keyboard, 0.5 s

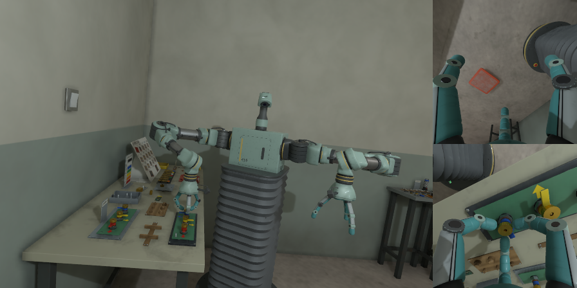R -88 444 1070, 0 100 0, -76 0 -65, 31, tips 0 -24 133, 21 11 133, -20 11 132. L 503 338 881, 0 100 0, -92 0 38, 142, tips 0 82 147, 71 -41 147, -71 -41 147. Base. Camera 488, 1 11 99, 99 -11 0

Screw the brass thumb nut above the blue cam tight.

R> a1 r1 q53 x1
